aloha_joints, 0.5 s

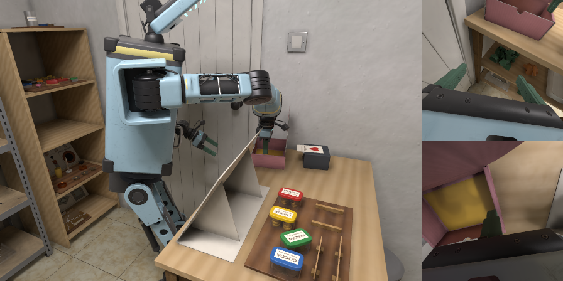R joints 100 -2 -122 68 102 -60 95, 485 21 879, 1 1 -100, -47 -88 -1, 0. L joints -32 18 -5 130 8 -30 1, 280 231 817, 79 -21 -57, -26 -97 0, 110. Torso joints 505. Base. Camera 67 -1059 1418, 14 91 -39, 99 -16 -3
[-0.560, 0.306, -0.095, 2.262, 0.146, -0.524, 0.013, 1.00, 1.752, -0.027, -2.121, 1.188, 1.787, -1.053, 1.655, 0.00, 0.505, 0.000, 0.000, 0.000]

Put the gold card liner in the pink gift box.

[-0.561, 0.306, -0.095, 2.262, 0.146, -0.523, 0.013, 1.00, 1.805, -0.032, -2.175, 1.300, 1.686, -1.012, 1.782, 0.23, 0.505, 0.000, 0.000, 0.000]
